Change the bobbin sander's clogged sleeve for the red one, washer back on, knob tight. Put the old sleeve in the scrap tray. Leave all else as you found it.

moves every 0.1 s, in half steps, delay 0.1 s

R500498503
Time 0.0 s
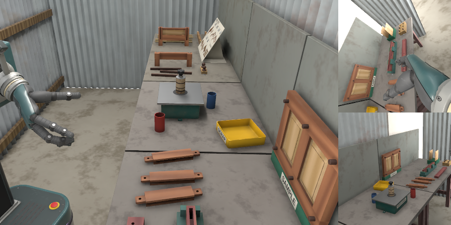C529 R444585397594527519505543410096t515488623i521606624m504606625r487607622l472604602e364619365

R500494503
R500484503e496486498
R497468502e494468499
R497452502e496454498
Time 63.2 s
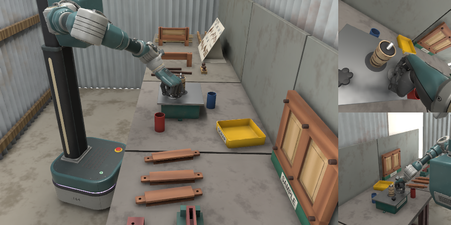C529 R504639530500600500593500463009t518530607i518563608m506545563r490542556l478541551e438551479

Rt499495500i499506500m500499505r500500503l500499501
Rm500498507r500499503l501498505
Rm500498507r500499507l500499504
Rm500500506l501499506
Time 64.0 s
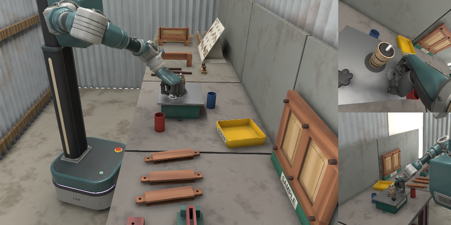C529 R505635530500600500593500463017t517524607i517569608m506543574r490540564l479539559e437549479

R497476502
R498488501
hold
hold
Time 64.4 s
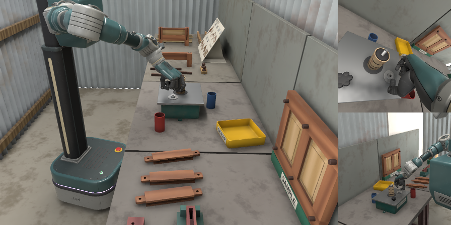C529 R504631530500600500593500463017t517524607i517569608m506544574r490540566l479539559e436547478

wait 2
Rt500497505i499505507
Rt501486515i498518516
Rt501473517i498529515
Rt498469510i500528506
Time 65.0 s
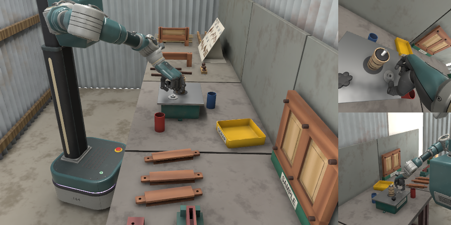C529 R504631530500600500593500463041t518510621i515589624m506544574r490540566l479539559e436547478

R500498503t497478502
Ri500507499
Rt499496499i500503500
hold
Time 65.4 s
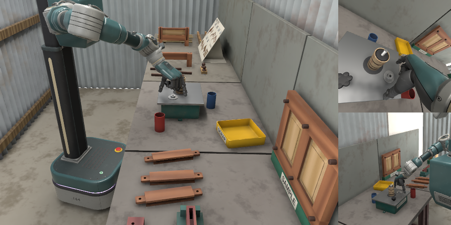C529 R505631530500600500593500463072t515488623i515606623m506544574r490540566l479539559e436547478

hold
R498488501508504497500t500503501i500497501
R498476501517508492500t500509501i500492501
R498466501524512489500t500511501i500488501e463498478
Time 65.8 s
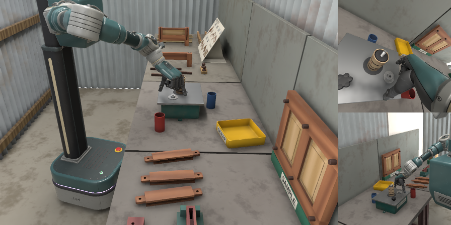C529 R505629530503600505592500461065t515491624i515600625m506544574r490540566l479539559e433548477

R499464506530512487500t500511500i500490500
R503464510531514484500t500511500i500494499
R503466513531516484500t500512500i500493499
R503468518529516482500t500503500i500501500
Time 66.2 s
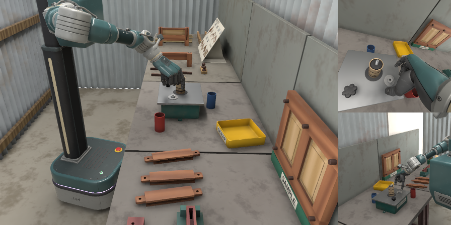C529 R506622533514596525588500452045t515506624i515588626m506544574r490540566l479539559e426549472

R505468516531514481500t500506500i500495500m500500499r500500499
R505470519530514480500t500502500i500498500m500500501r500500501
R506472521530516480500t500504500
R508476524530516480500t500503500i500496500m500500501r500500501e488520494
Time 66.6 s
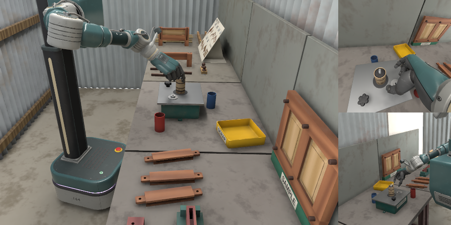C529 R507616536527588540583500444039t515510624i515585626m506543574r490540566l479539559e421552470

R508480524527514479500i500496500
R508494524524512479500t500499500i500499500
R509510521521512481500t500506500i500494500m500500499r500500499l500500499
R511534517t500501500i500498500l501500500
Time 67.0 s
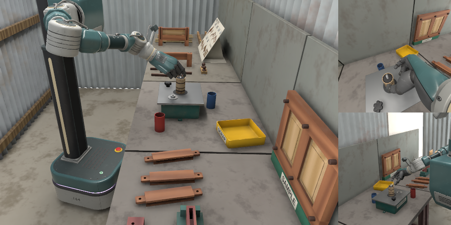C529 R510614541545573552576500435035t515513624i515581626m506544574r490540566l479539559e420560469

R512548516t500504500i500495500
R511548514t500498500i500501500l500500501
R507536512
R503520508m500500501
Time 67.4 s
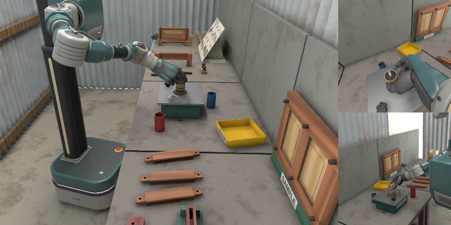C529 R512622544546571553575500434031t515515624i515579626m506544574r490540566l479539560e423565471

Ri500501500
hold
R498498501
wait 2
Rt500503500i500497500
Rt500505500i500495500
Rt500505500i500495500
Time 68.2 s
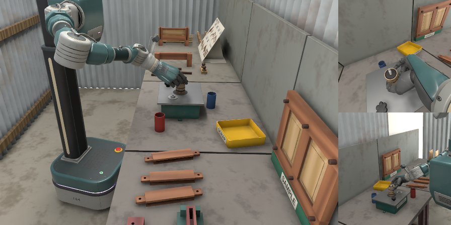C529 R512624544546571553575500434033t515514624i515579626m506544575r490540566l478539560e424567471

Rt500505500i500494500
Rt500504500i500494500
Rt500504500i500494500
Rt500501500i500498500
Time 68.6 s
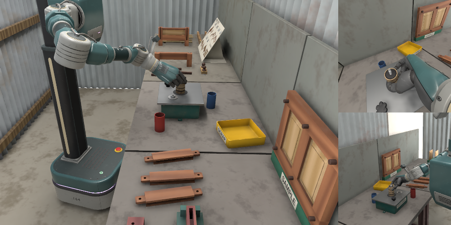C529 R512624544546571553575500434023t515519625i515571626m506544574r490540565l479539560e424567471

Rt500509498i501490497m500500498r500500499l501500499
Rt501518496i502482495m500500497r500500497l501500497
Rt502524494i503477493m500500497
Rm500500497r500500497l501500497
R500496503i503477493m500500497r500500497l501500497
R500494503502500499500t501523494m500500497
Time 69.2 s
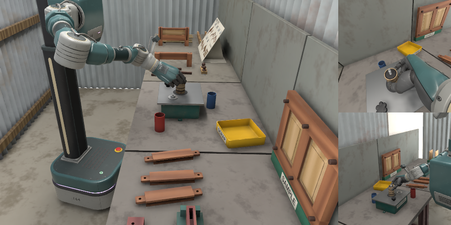C529 R512624544546571553575500434021t515521624i515570625m506544570r490540562l479539556e424567471

R500488503m500500497r500500497l500500498e499488498
R497482502m500500497l500500498
R497482502t503523494m500500497r500501497l500500498
hold
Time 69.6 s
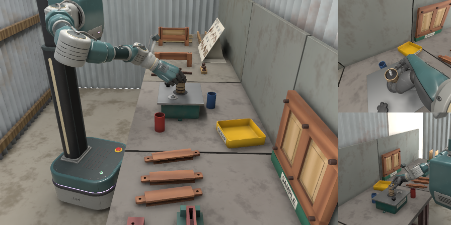C529 R512622544546571553575500434021t513521624i514570625m507544567r491540559l479539553e424566471

R498494501m500500497l500501499
hold
Rt504523494m500501498r499501499l500501499
R498484501
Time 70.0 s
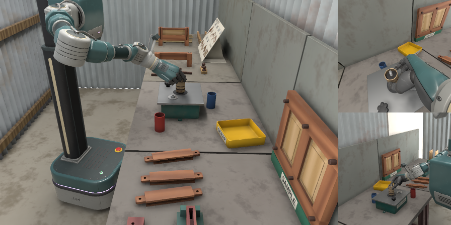C529 R513622544547571554575500434021t514521624i514570625m507544563r490541557l479540552e424565471

R498464501
R497446502r500501499l500501499
R497436502
R497428502
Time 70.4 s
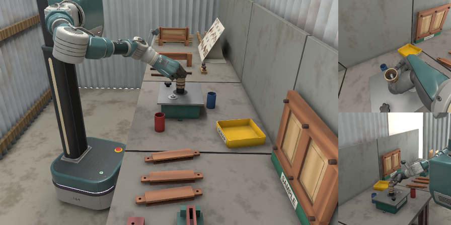C529 R513613544547571553575500434021t513521624i514570625m507545563r490542556l478541551e423561470

R496424501
R497428500
R500438497500502500500e492460499
R513464487498504501500e498468501
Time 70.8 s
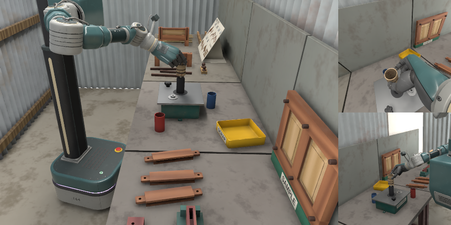C529 R512599544547570553575500434021t515521624i514570625m507545563r490542556l478541551e421554470

R532490473498508501500e505486504
R551512455500512500500e511502504
R565524440500514500500
R574526428500516500500
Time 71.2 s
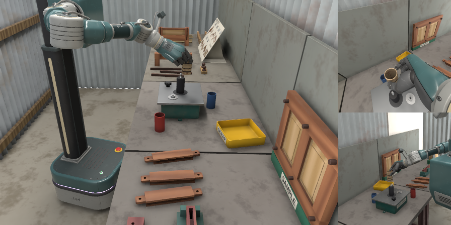C529 R522600535551571549570500429021t515521624i514570625m507545563r490542556l478541551e423553471

R575526424500518500500
R578526425500518500500e527514512
R578526425500518500500e533506517
R580526426499518498500e539506521
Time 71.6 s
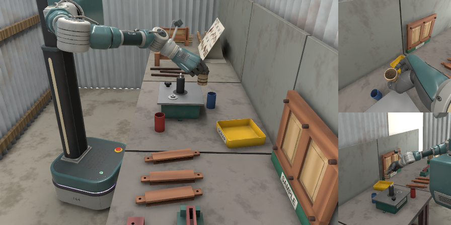C529 R538606519556571543561501421021t515521624i514570625m507545563r490542556l478541551e429555473

R578524425499518498500
R577524426500518500500
R577526426500520500500
R578528427500520500500e555518539
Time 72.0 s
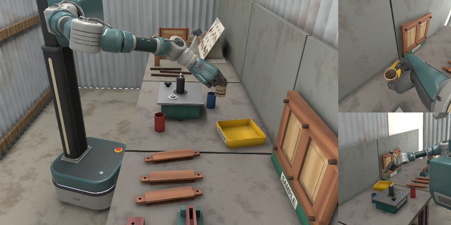C529 R553611506560571537553500415021t515521624i514570625m507545563r490542556l478541551e435557477

R578530427499518498500e561520546
R568536435499516498500
R552550450499516498500
R534554469500512500500
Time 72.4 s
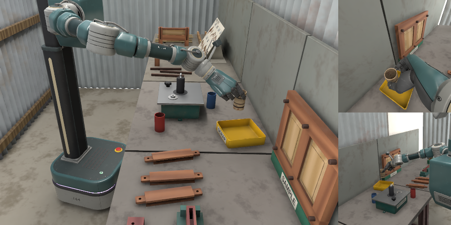C529 R569619490564571529541500409021t515521624i514570625m507545563r490542556l478541551e448564487

R516550488500508500500
R503536498
R497518502499502498500
hold
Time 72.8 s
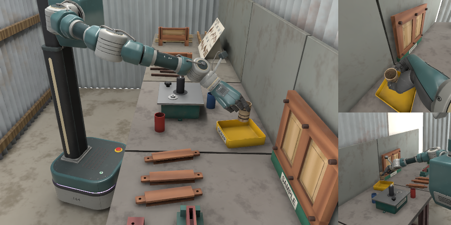C529 R571627488565571527538501407021t515521624i514570625m507545563r490542556l478541551e451569491

hold
R500498503
hold
hold
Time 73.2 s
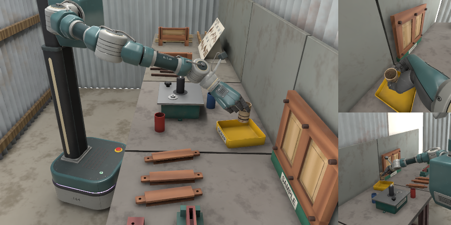C529 R572627488566571527538500407021t515521624i514570625m507545563r490542556l478541551e451569491

R497516502
R497536502e507522512
R497558502e513530520
R500564503
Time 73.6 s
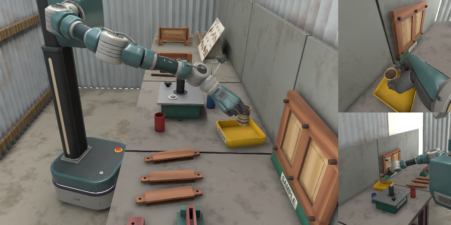C529 R571634488566571527538500407021t515521624i514570625m507545563r490542556l478541551e452572493

R498558504
R497542502
R496520501
R497506502500502500500
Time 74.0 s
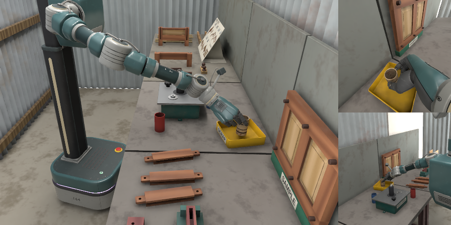C529 R571643488566571527538500407021t515521624i514570625m507545563r490542556l478541551e453578496

hold
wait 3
R498498501
R498502501
R497506502t501523494r500501500
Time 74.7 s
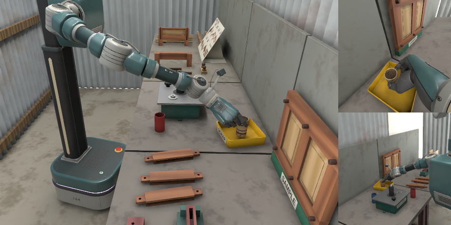C529 R571643488566571526537500407021t515521624i514570625m507545563r490542556l478541551e453578496

R498508504
R497508502
R497508502
R497508502
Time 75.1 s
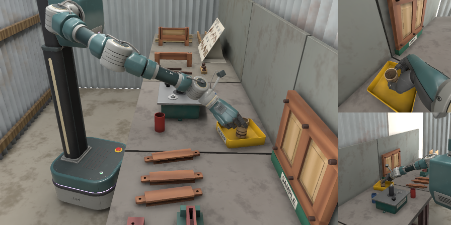C529 R571645488566571526537500407021t514521624i514570625m507545563r490543556l478541551e453580497

R498510501
R498498501
hold
hold
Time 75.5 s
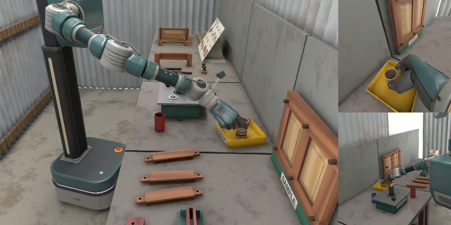C529 R571645488566571526537500407021t515521624i514570625m507545563r490543556l478541551e453580497

hold
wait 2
Rt501517496i503484496
Rt500505499i501495499
Rt500499500i500501500
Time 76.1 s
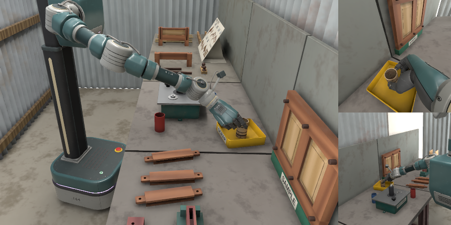C529 R572645488566571526537500407021t515521624i515570625m507545563r490543556l478541551e453580497

R497498502t500499500i499501500
Rt500498500i500501500
Rt500498500i500502500
Rt500494500i500506500m500499502r500499502l500499501
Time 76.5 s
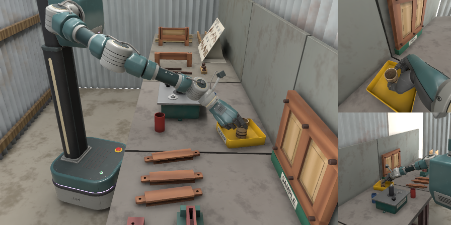C529 R571645488566571526537500407025t515518624i514572625m507545563r490543556l478541551e453580497

Ri500508500m500499506r500497503l500499503
Ri500506500m500498507r500498506l501497504
Rt500499500m500500506r500500504l501499505
R497492502m500500505r500500503
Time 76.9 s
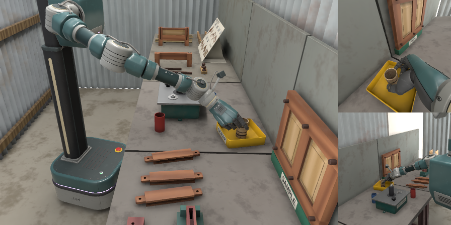C529 R571645488566571526537500407034t515513624i514580625m507543569r490541561l479539554e453580497

R490472500m500501504r500500502l500500502
R482450496r500500502l500500502
R471434495r500500502
R458432497498498501500r500500502l500500502e460456448
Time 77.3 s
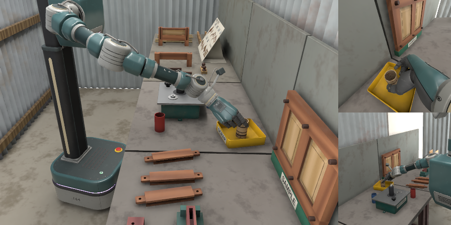C529 R569639487566571526537500407034t515513624i514580625m507544574r490541563l478539558e449575491

R434444503498498504500e444456440
R412464510498498504500r500500502e428464436
R394484516498498504500r500499501e420478438
R385496518498496504500e416484443
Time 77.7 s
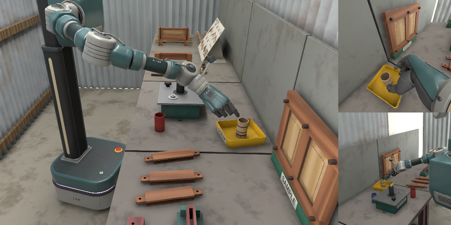C529 R555629488564572526538500407034t515513624i514580625m507544574r490541566l478539559e436568478

R382502520499498506500
R382500520499498506500
R382502520499498506500
R382502517498496504500e413492469
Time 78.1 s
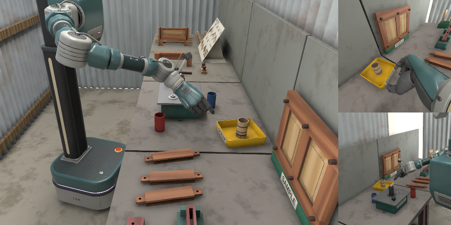C529 R532629491562574526539500408034t515513624i514580625m507544574r490540566l478539559e418567469

R383504519498496504500e415490475
R382504520496496505500
R382504520498498507500
R385504518
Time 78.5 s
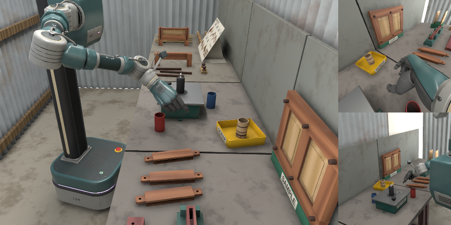C529 R508629494559577526540499409034t515513624i514580625m507544574r490540566l478539559e400565464

R399504517498498504500
R420508514498498504500
R451516512
R476522508
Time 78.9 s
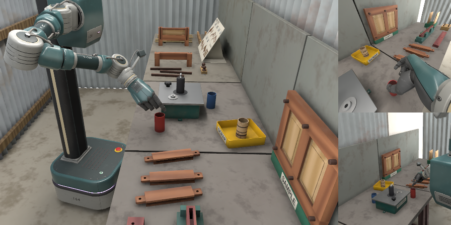C529 R489630497557578525541500409034t515513624i514580625m507544574r490540566l478539559e388565464

R492518506
hold
hold
hold
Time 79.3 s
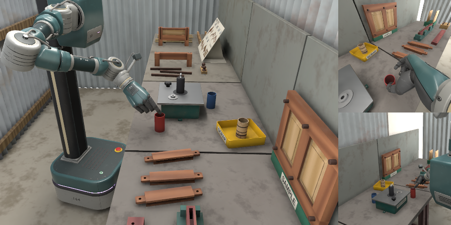C529 R488633498556579525541500409034t515513624i514580625m507544574r490540566l478539559e388566464

hold
R502516503e512496499
R506536508e523508500
R510546510e532516503
R509548511
R509540508
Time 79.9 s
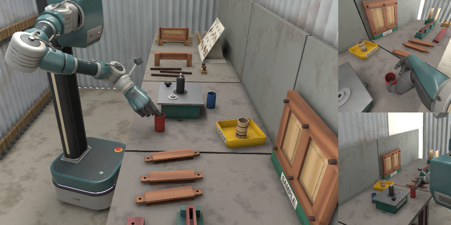C529 R489640499556579525541500409034t515513624i514580625m507544574r490540566l478539559e394568464

R506532508
R504516505
hold
hold
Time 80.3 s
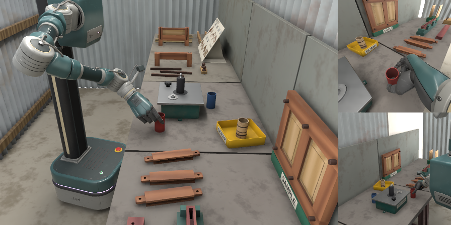C529 R490646500556579526541500409034t515513624i514580625m507544574r490540566l478539559e396570464

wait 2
Rt500505500i500495500
hold
Rt500505500i500495500
Rt500504500i500495500
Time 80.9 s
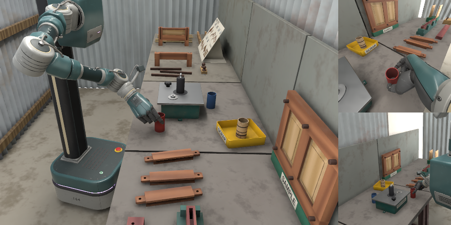C529 R490646500556579525541500409028t515517624i514576625m507544574r490540566l478539559e396570464

Rt500504500i500495500
Rt500504500i500495500
Rt500501500i500499500
Rt501507499i502493499m500500499r500500499l501500499
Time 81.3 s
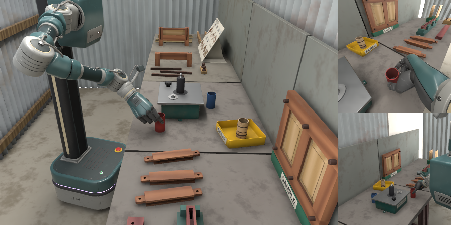C529 R490646500556579525541500409024t515519625i514573626m507544574r490540566l478539559e396570464

Rt501513497i502487497m500500497r500500497l501500497
Rt501517496i502483496
Rm500500497r500500497l501500497
Rt501517497i502482496m500500497r500500497l501501498
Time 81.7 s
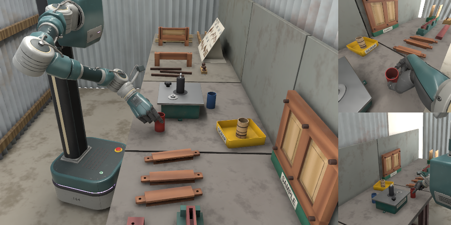C529 R490646500556579525541500409021t515521624i515572625m507544571r490540563l479539557e396570464

Rm500500497r500500497l501501498
Rm500500497r500500497l500500498
hold
R500496503i502483496m500500497r500501497l500500498
R500478503
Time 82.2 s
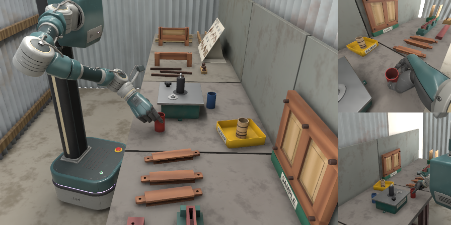C529 R490646500556579525541500409022t515521624i515571625m507544567r491540559l479539553e396570464

R498456504500498500500m500500497
R501430512500494500500t502518496m500501498r499501499l500501499
R510412523500492500500
R519406541500490500500e507470500
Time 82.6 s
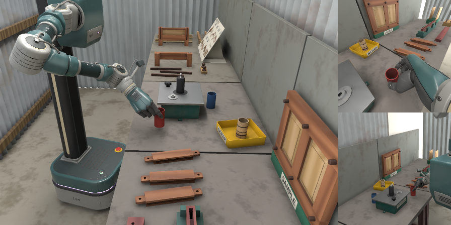C529 R491636501556579527543500410022t515521624i515571625m507544564r490541557l479540552e393567464

R528410556500490500500m500500499r500501499l500501499
R534420570498488501500
R536428576500488500500
R538434582500488500500
